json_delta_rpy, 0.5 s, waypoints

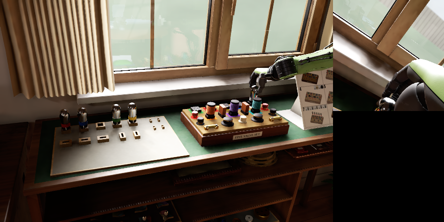R 343 -618 136, -6 -36 -93, -16 -92 36, 35, tips 15 22 125, 24 72 126, 6 72 126, -10 43 56. Base. Camera 1128 355 569, -32 -85 -43, -94 34 3

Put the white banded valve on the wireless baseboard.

{"arm": {"position": {"x": -7.2, "y": 15.4, "z": 28.0}, "rotation": {"roll": -2.5, "pitch": 1.0, "yaw": 0.0}, "grip": 0.49, "thumb": {"thumb_x": 0.0, "thumb_y": -6.6, "thumb_z": -0.1}, "index": {"index_x": 0.0, "index_y": 4.7, "index_z": -0.1}, "middle": {"middle_x": 0.0, "middle_y": 5.4, "middle_z": 0.1}, "ring": {"ring_x": 0.0, "ring_y": -2.6, "ring_z": 6.7}}, "base": {"forward": -0.3, "left": 0.0, "turn_left": 0.0}}
